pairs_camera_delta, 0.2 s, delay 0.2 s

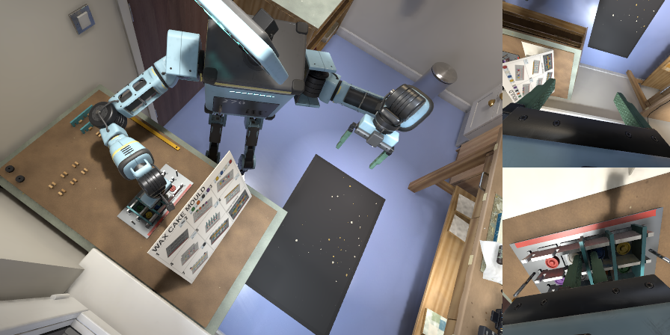R -360 128 1069, -17 39 90, -54 73 -42, 18. L 331 -41 851, -33 62 71, 84 53 -7, 110. Base. Camera 1974, 18 -39 -90

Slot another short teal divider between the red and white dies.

R: position x=+0 y=-9 z=-16 rotation rx=-0.1 ry=+0.2 rz=+0.5 | base forward=+0 left=+0 turn_left=+0.0
